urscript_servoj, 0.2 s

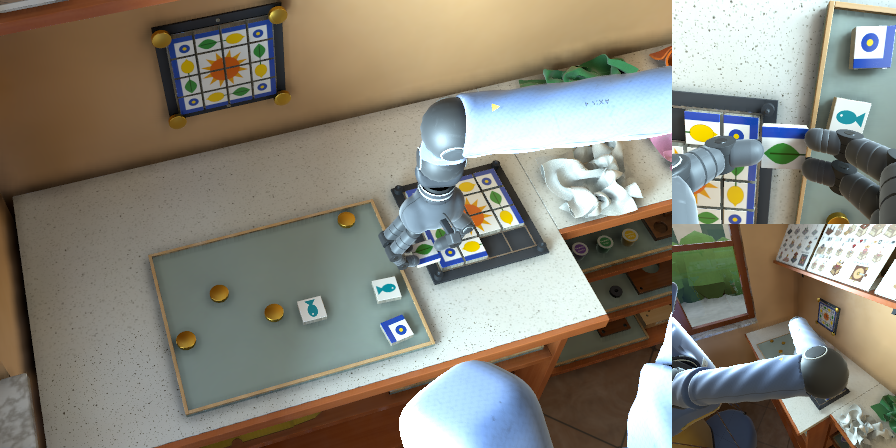R joints 120 40 -120 120 -70 14 75, 663 -205 62, 0 1 -100, -3 100 1, 36, tips 0 -30 159, 15 28 160, -15 28 160. Torso joints 552. Base. Camera -117 233 1358, 55 -19 -81, -31 -95 1
servoj([2.0944, 0.6998, -2.0876, 2.0960, -1.2296, 0.2516, 1.3044])
rq_move(195)
set_thumb([0.000, -0.030, 0.159])
set_index([0.015, 0.028, 0.160])
set_middle([-0.015, 0.028, 0.160])
set_torso([0.552])
set_base([0.000, 0.000, 0.0000])

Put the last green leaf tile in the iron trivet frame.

servoj([2.1172, 0.7750, -2.1252, 2.0901, -1.2519, 0.2463, 1.2188])
rq_move(220)
set_thumb([0.000, -0.022, 0.155])
set_index([0.015, 0.021, 0.157])
set_middle([-0.015, 0.021, 0.157])
set_base([0.000, 0.000, -0.0005])
